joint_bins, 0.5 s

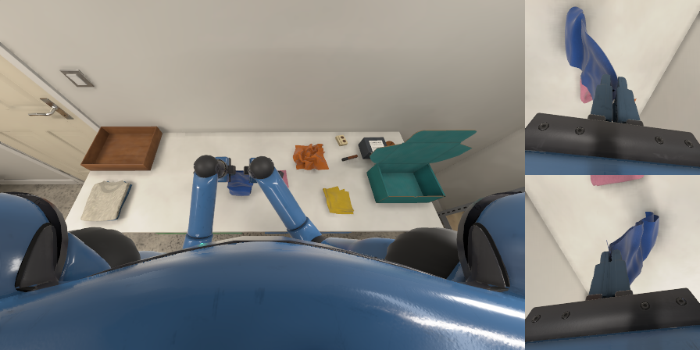R joints -37 4 115 -6 -93 -56, 456 44 221, 41 19 -89, -91 0 -42, 2. L joints -9 -6 128 6 -95 -82, 456 135 228, 41 -17 -90, 91 0 42, 9. Torso joints 816. Base. Head 0 63. Camera 93 0 902, 46 0 -89, 0 -100 0

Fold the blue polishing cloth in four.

142 143 89 137 146 118 0 132 147 88 131 142 123 22 128 128 128 128 128 128
